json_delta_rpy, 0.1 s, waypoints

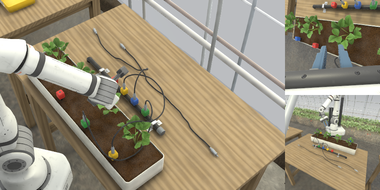R 322 -178 285, 56 29 -78, -25 -83 -50, 25. Base. Camera -438 -504 1252, 62 15 -77, 24 -97 1

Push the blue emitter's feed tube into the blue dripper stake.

{"arm": {"position": {"x": 25.6, "y": 11.7, "z": 4.2}, "rotation": {"roll": 3.4, "pitch": 1.2, "yaw": -4.5}}}
